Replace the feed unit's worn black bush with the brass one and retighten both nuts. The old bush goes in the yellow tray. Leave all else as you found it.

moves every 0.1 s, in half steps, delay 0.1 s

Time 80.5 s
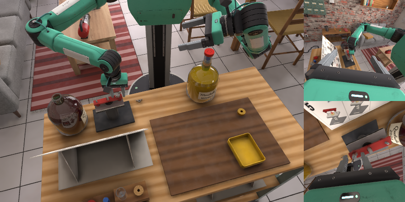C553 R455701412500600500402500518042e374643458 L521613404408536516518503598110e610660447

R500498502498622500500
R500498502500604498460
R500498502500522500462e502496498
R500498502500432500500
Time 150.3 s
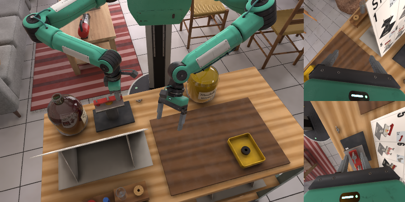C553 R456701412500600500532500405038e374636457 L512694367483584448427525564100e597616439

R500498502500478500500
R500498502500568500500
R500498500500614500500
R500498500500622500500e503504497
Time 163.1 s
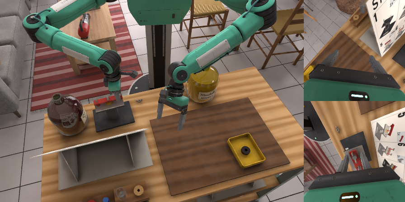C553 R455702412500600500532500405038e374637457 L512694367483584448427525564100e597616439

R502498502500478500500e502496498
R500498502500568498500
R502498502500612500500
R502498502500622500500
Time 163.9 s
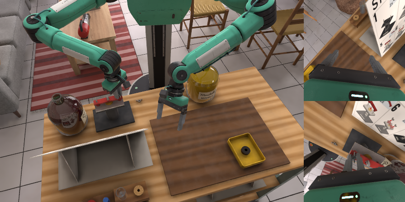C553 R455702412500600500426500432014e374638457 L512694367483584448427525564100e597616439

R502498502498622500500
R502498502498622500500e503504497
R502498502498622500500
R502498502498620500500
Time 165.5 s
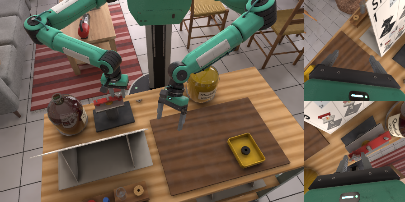C553 R456702412500600500400500490042e374639457 L512694367483584448427525564100e597616439

R500498502500378500500
R500498502500378500500e502490498
R501498504500378500500
R503498503500380502496
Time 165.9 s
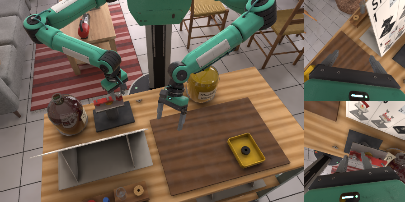C553 R455702412500600500446500416042e374637457 L512694367483584448427525564100e597616439

R502498502500380502500
R500498502500396500462
R500498502500478500500
R500498502500568500500e502498498
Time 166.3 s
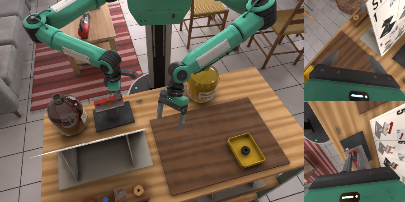C553 R455702412500600500503500400014e374638457 L512694367483584448427525564100e597616439

R502498502500612500500
R502498502500622500500
R502498502498622498500
R500498502498622498500e502506500
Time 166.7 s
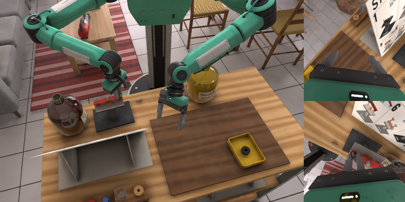C553 R455702412500600500426500432014e374639457 L512694367483584448427525564100e597616439

R500498502498622500500
R500498502500622500500
R502498502500622500500e502502498
R502498502500622500500
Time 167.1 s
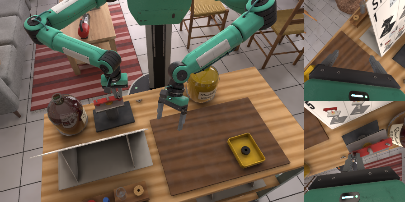C553 R455702412500600500401500516014e374639457 L512694367483584448427525564100e597616439

R500498502498622500500
R502498502498622500500
R502498502500624500500
R502498502500616498500e503502497
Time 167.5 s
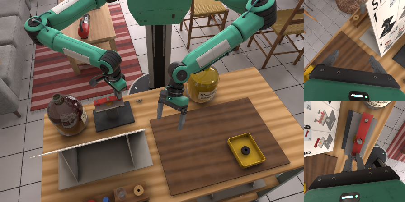C553 R455702412500600500450500586014e374641457 L512694367483584448427525564100e597616439

R502498502498576498500
hold
R502498502500510500500
hold
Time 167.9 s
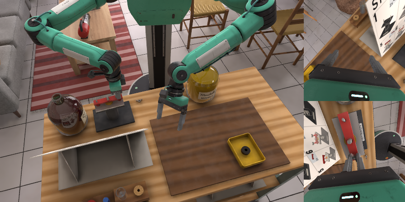C553 R455702412500600500478500598015e374641457 L512694367483584448427525564100e597616439

hold
R502498502500506500528
hold
hold
hold
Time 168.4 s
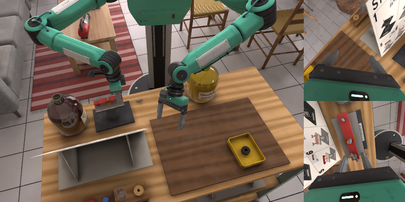C553 R455702412500600500480500598043e374641457 L512694367483584448427525564100e597616439

R501494504
R501474504
R503454503498496500500
R513448511500476500500
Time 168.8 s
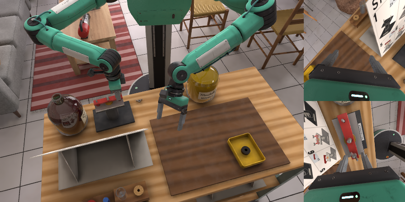C553 R455697412500600500480500598043e374639457 L512694367483584448427525564100e597616439

R524454523500452500500
R531468530500434500500
R536480533500424500500
R536490533500420500500
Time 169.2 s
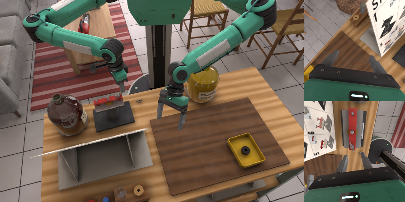C553 R461690417500600500439500580043e376636456 L512694367483584448427525564100e597616439

R531500530500420502500
R525512527500420502500
R522524524500420500500e510506491
R519534518500420500500
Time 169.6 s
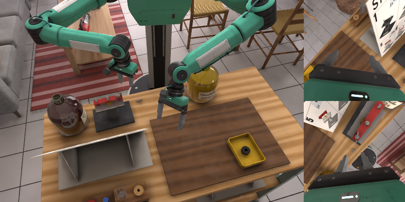C553 R466693423500600500405500532043e378637453 L512694367483584448427525564100e597616439

R516542515500420500500
R514546515500420500500
R514548515500420500500
R513546513500420500500
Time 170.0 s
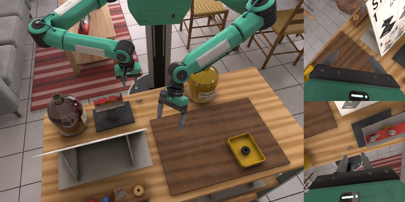C553 R469703425500600500404500473043e380641452 L512694367483584448427525564100e597616439

R513546513500420500500e511516493
R512548516500420502500e514510491
R513546513500420502500
R513546513500418500500
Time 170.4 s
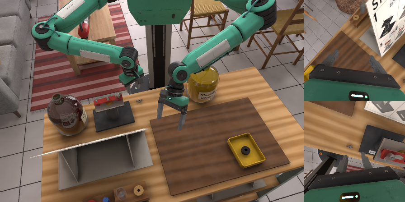C553 R472713428500600500436500423043e383644451 L512693367483584448427525564100e597616439

R513546513500420500500
R512548516500420500500
R513546513500420500500
R511542514500426500500
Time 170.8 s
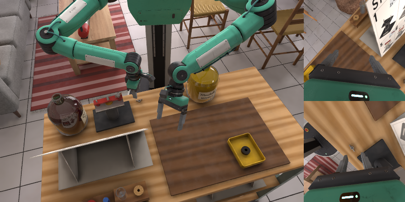C553 R475723431500600500490500400043e386648449 L512694367483584448427525564100e597616439

R509536512500438500500
R506520507500464500500
R503506503500488500500
hold
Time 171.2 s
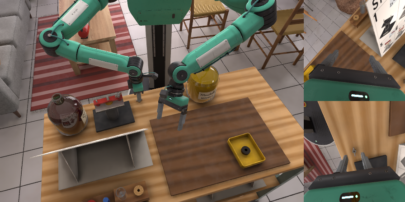C553 R476729432500600500520500402043e387650449 L512694367483584448427525564100e597616439

hold
hold
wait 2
R500516502e505504497
R501536504500502500500e508516498
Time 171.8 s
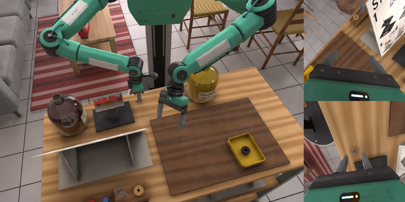C553 R476730432500600500519500402043e387650448 L512694367483584448427525564100e597616439

R500540502e512518497
R500536502e508520500
R500530502e506518501
R500524502
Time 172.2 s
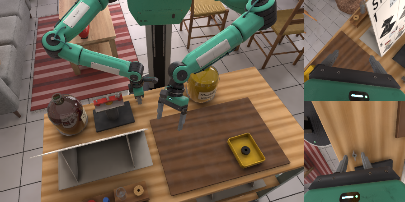C553 R476738432500600500519500402043e389654449 L512694367483584448427525564100e597616439

R500514502
hold
hold
R500498502500500500460
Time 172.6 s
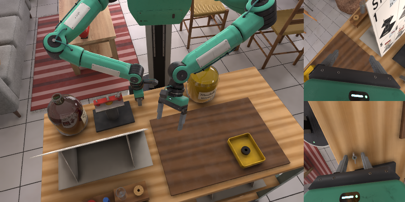C553 R476740432500600500519500402043e389655449 L512694367483584448427525564100e597616439

R500498502500500500460
R500498502498500500468
hold
hold
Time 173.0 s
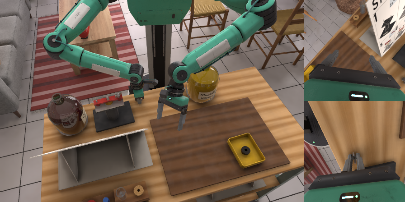C553 R476740432500600500519500402014e389655449 L512694367483584448427525564100e597616439

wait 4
R500498500
hold
hold
hold
R500474502
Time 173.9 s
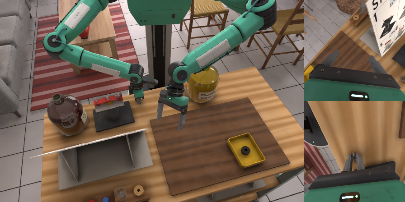C553 R476740432500600500519500402014e389655449 L512694367483584448427525564100e597616439

R498450502500496500500
R493426497502482500500
R484410491502466502500
R478398486500452502500
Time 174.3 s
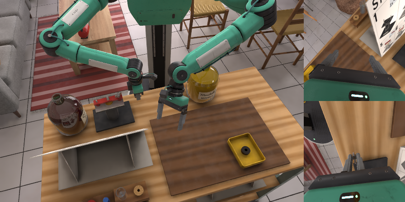C553 R474726431500600500531500405014e386647449 L512694367483584448427525564100e597616439

R476396487500444500500
R474396485502442500500
R472398484502442500500e476436514
R465404479500438502500e474442520 Le498504498
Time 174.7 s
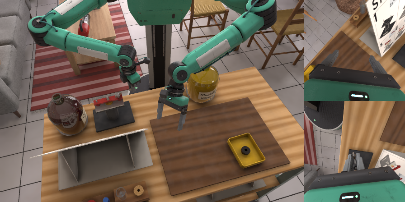C553 R468704427501600500568500426014e379633452 L512694367483584448427525564100e597616439

R453412472500434502500
R434436462500434502500
R419462453500434500500
R410486449500436500500
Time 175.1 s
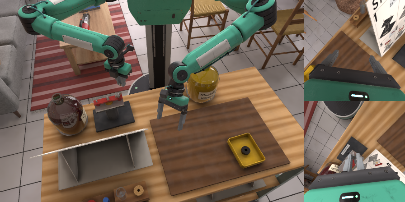C553 R455691419501600500594500467014e371627460 L512694367483584448427525564100e597616439

R408502447500440502500
R413512450498442502500
R424518456498446502500
R441518466498458502500e492504510
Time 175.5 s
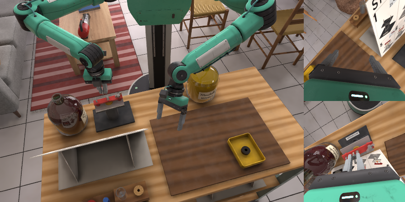C553 R436693407500600500600499509014e365629467 L512694367483584448427525564100e597616439

R460514476500472502500
R479506488500486500500
hold
R502496502498498500500
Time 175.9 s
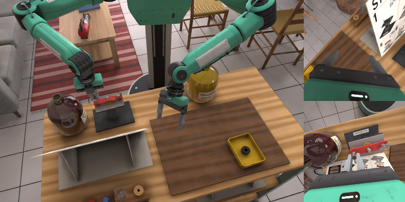C553 R430695404500600501598499522014e363629469 L512694367483584448427525564100e597616438

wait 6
R503498503
hold
hold
hold
R503508503
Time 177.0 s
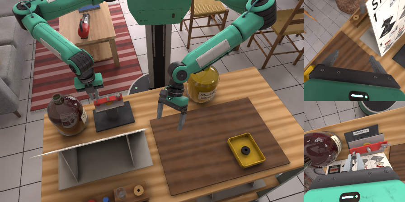C553 R431695404500600500597500523014e363629469 L512694367483584448427525564100e597615438

R503520503
R503524503
R502518502
R502508502
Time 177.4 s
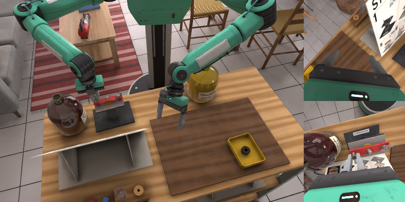C553 R431699404500600500597500523014e364631468 L512694367483584448427525564100e597615438

hold
hold
R503504503
R503510503500506500500
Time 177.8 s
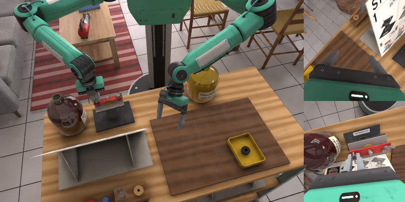C553 R431700404500600500597500523014e364631468 L512694367483584448427525564100e597615438

R502510502500530500500
R504504501500560500500
R504504501500590500500e503502493
R504504501500610500500
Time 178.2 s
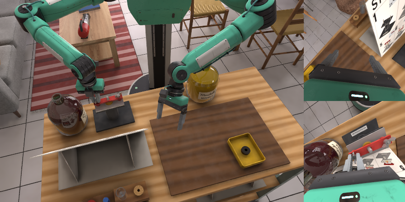C553 R431701404500600500598500482014e364632468 L512694367483584448427525564100e597616438

R502504502498620498500
R502504502498622498500e501502496
R502504502500622500500
R502504502500622500500
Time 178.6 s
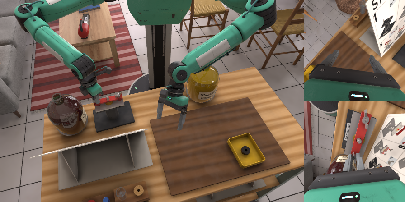C553 R431701404500600500549500413014e364632468 L512693367483584448427525564100e597616439

R502504502498622498500
R502504502498622498500e502504498
R503504503498622498500
R503504503500622500500
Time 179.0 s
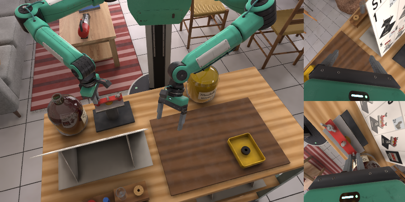C553 R431701404500600500463500407014e364632468 L512694367483584448427525564100e597616439

R503504503500622500500e503502495
R503504503498622500500
R503504503498622498500
R503504503500622498500e502504498
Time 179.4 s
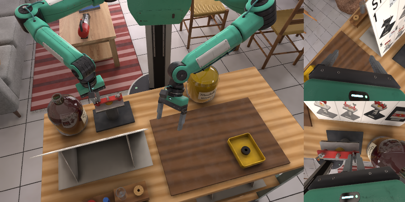C553 R431701404500600500404500471014e364633468 L512694367483584448427525564100e597616439

R503504503500622500500
R505504503500622500500
R505504503500622500500e503502495
R505504503500622498500
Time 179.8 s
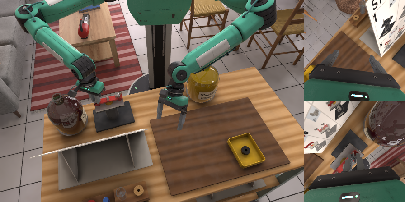C553 R431701404500600500417500556014e364633468 L512693367483584448427525564100e597616439

R505504503500622498500
R505504503500618500500
R505504503500602500500e503500495
R505504503500570498528
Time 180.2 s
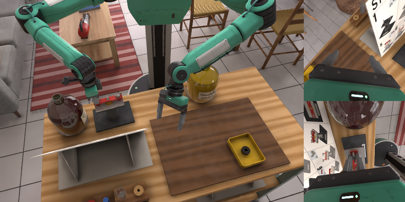C553 R431701404500600500486500599014e364633468 L512694367483584448427525564100e597616439

R505504503500496500500
R505502503500422500500
R502496502500386500500
R500496502500380500500
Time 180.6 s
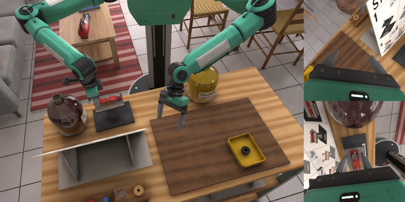C553 R431702404500600500451500587042e364634468 L512694367483584448427525564100e597616439

R501496504500378500500e503492495
R500496502500378500500
R502496502500378502500
R502498502500380502500
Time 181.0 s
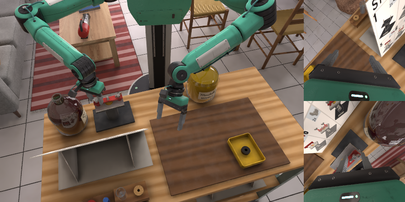C553 R431701404500600500401500516042e364633468 L512693367483584448427525564100e597616439

R502496502500378500500
R500496502500378500500e502498498
R503496503500378500500
R502496502500378500500
